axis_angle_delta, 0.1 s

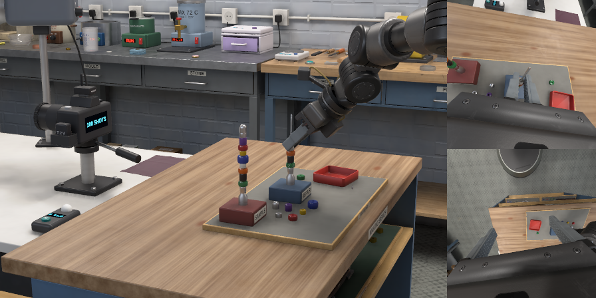R 449 -82 386, 0 0 -100, 0 100 0, 110. L 732 116 133, 67 -23 -71, -32 -95 0, 12. Camera 486 1609 517, 25 -94 -25, -97 -25 -1

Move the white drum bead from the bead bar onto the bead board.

right position: 0.0 0.0 0.0
left position: 0.0 0.0 1.3; gripper: 0.7
